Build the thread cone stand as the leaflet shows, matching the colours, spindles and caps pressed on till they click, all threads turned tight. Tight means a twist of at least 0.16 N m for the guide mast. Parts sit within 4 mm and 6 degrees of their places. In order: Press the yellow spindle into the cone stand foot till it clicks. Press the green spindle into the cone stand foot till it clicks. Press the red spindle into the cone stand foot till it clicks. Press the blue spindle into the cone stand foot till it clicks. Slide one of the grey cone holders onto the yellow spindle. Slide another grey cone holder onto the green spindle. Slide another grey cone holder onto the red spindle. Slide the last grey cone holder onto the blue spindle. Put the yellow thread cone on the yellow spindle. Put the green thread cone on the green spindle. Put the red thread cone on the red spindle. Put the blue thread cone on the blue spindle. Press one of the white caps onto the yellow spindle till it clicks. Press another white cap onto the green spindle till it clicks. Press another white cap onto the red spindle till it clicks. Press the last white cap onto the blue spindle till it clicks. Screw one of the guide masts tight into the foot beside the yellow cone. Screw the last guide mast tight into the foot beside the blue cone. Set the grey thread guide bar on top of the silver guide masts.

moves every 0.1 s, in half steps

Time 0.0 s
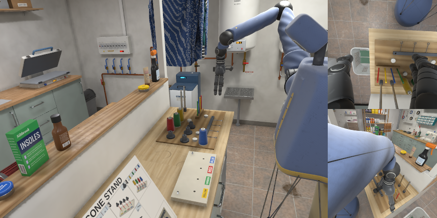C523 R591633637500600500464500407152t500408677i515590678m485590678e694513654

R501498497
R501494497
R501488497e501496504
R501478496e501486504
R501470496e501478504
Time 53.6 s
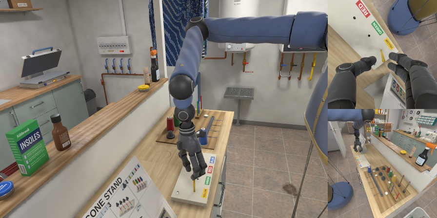C523 R520652439507600496550493414030t500473676i515525678m485525678e541524535

R502498497t500504500i500495500m500495500
Rt500504500i500495500m500495500
Rt500504500i500495500m500495500
Rt500504500i500495500m500495500
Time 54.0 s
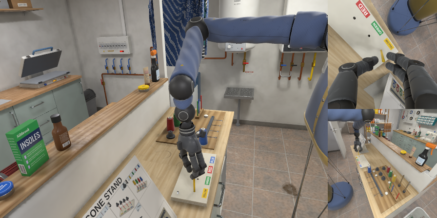C523 R520652439507600497550493414018t500479676i515519678m485519678e541524535

Rt500504500i500495500m500495500
Rt500504500i500495500m500495500
Rt500504500i500495500m500495500
Rt500504500i500495500m500495500
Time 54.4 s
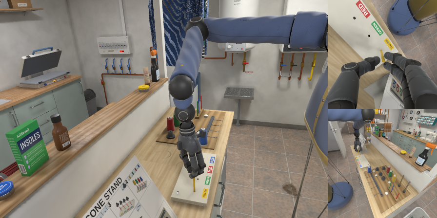C523 R520652439507600497550493414007t500484676i515513678m485513678e541524535

Rt500504500i500495500m500495500
Rt500504500i500495500m500495500
Rt500504500i500499500
Rt500501500i500498499m500499499
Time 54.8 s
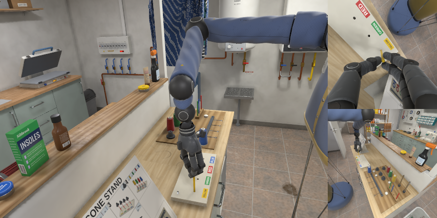C523 R520652439507600497550493414000t500487677i515510679m485508678e541524535

Rt500504498i500495498m500497498
Rt500507496i500491496m500494497
Rt500510495i500489496m500492497
Ri500489495
Rt500510496
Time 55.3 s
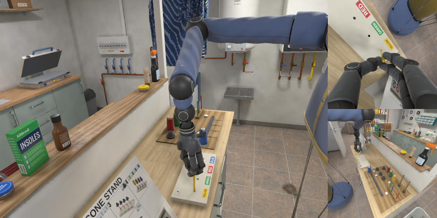C523 R520652439507600497550493414000t500489676i515509678m485502676e541524535

Rm500496498
Ri500489495
Rt500511495
Ri500488495m500495498
hold
hold
R501494496
R501492496
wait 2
Rt500506498i500494498m500498499
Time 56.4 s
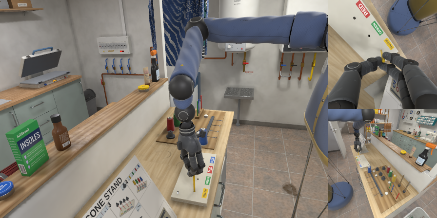C523 R520652439507600497550493414000t500489676i515509678m485501676e541523535

Rt500501500i500499500m500499500
Rt500499500i500501500m500502500
Rt500498499i500503499m500503500
Rt500497499i500504499m500504500
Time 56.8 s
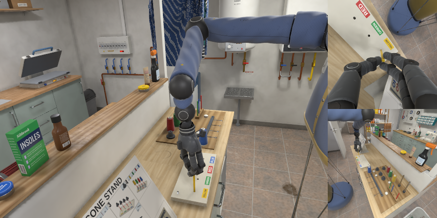C523 R520652439507600497550493414000t500487676i515511679m485503676e541523535

Rt500492500i500509500m500512501
Rt500485501i500515500m500519502
Rt500489501i500512500m500518502
Rm500512501
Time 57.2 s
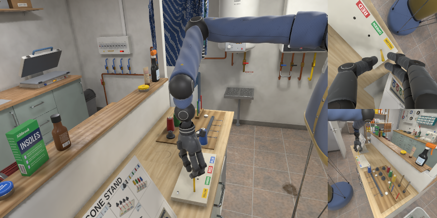C523 R520652439507600497550493414025t500474677i515524678m485520678e541523535

Rt500498500
Rm500503500
hold
R501492498
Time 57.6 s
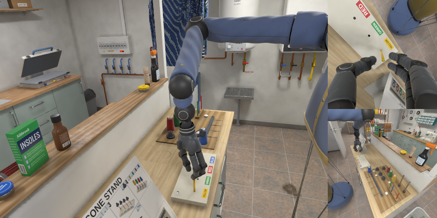C523 R520652439507600497550493414031t500473677i515526678m485526678e541523535

R501480498
R502466501
R502452507
R503450525
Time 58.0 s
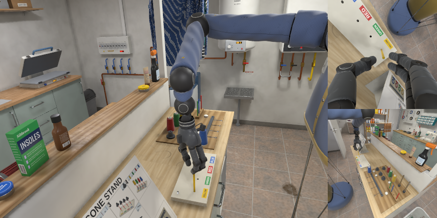C523 R520644440507600497550494414031t500472677i515526678m485526678e543519537

R510458550
R515468579e553472573
R516478605e567478586
R519488620e578484592
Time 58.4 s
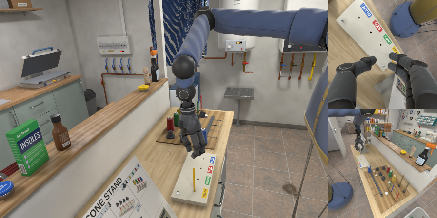C523 R523638459507600496550493414031t500472677i515526678m485526678e553513551

R520494626e585490593
R519496627e591492589
R520500626501500498500e591498582
R520500626e592498575
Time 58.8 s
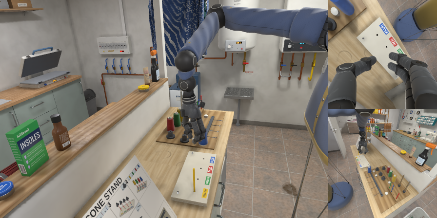C523 R527638486507600496550493414031t500472677i515526678m485526678e572511570

R519500627e596498573
R520502629e594500564
R520500626501500498500e592500557
R520500626e590502551
